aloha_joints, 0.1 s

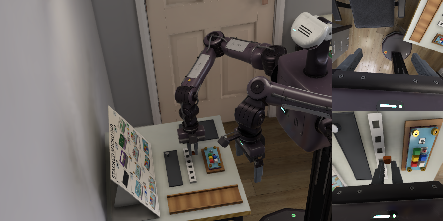R joints 76 67 -96 108 -66 -5 50, 423 -270 75, 4 17 -99, -98 19 0, 14. L joints 161 35 -130 112 -81 53 151, 402 192 443, 0 0 -100, 0 -100 0, 110. Torso joints 773. Base. Camera 877 1077 1532, -20 -74 -65, -94 33 -9
[2.810, 0.613, -2.269, 1.955, -1.409, 0.917, 2.628, 1.00, 1.322, 1.171, -1.674, 1.890, -1.144, -0.090, 0.865, 0.13, 0.773, 0.000, 0.000, 0.000]

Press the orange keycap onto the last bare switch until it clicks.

[2.808, 0.610, -2.270, 1.950, -1.409, 0.917, 2.625, 1.00, 1.308, 1.276, -1.721, 2.093, -1.111, -0.166, 0.958, 0.13, 0.773, 0.000, 0.000, 0.000]
